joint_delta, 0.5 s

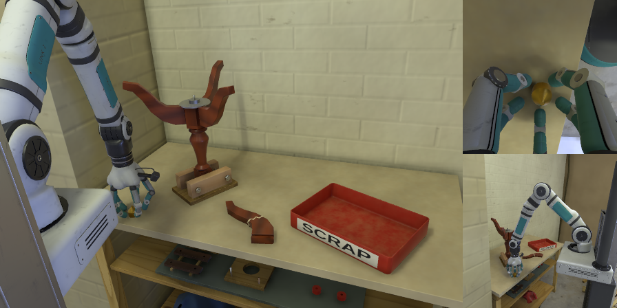R joints -6 41 118 0 21 -110, 499 49 23, 0 0 -100, -43 90 0, 47, tips 0 -32 146, 30 -10 147, 18 26 147, -18 26 146, -30 -10 146. Torso joints 673. Base. Camera -384 -452 626, 89 19 -42, 17 -98 -8

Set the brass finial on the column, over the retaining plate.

R501510497498492506493t500504500i495501500m497496500r503496500l504501500 B500500500
